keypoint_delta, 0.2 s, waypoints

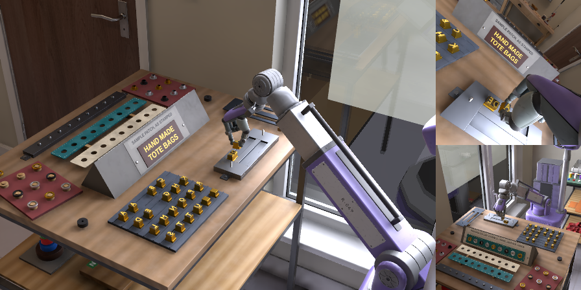R 66 961 1470, 12 99 -7, -85 14 51, 0, tips 15 35 122, 16 63 122, 7 33 70, -8 28 64, -17 31 57. Base. Camera 1021, 1 55 83, 100 -1 0

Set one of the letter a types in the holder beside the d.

R501506499498501502498500502t502513495i502488497m500500500r500500498l501499501 B500500500
